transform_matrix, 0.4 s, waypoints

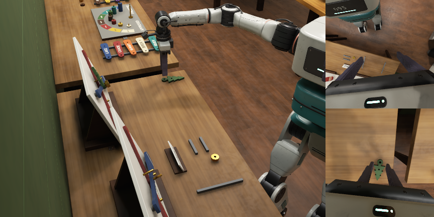R 247 -724 62, 0 0 -100, -56 -83 0, 47. L 350 130 434, 0 0 -100, 0 100 0, 128. Base. Camera 1249 396 997, -52 -59 -61, -74 68 -3
right matrix: 0.827 -0.562 -0.001 0.247 -0.562 -0.827 0.001 -0.724 -0.001 0.000 -1.000 0.062; gripper: 0.047
left matrix: -1.000 -0.001 0.000 0.350 -0.001 1.000 -0.001 0.130 0.000 -0.001 -1.000 0.434; gripper: 0.128
base: 0.000 0.000 0.000

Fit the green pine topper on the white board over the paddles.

right matrix: 0.827 -0.562 -0.001 0.247 -0.562 -0.827 -0.001 -0.726 -0.001 0.001 -1.000 0.014
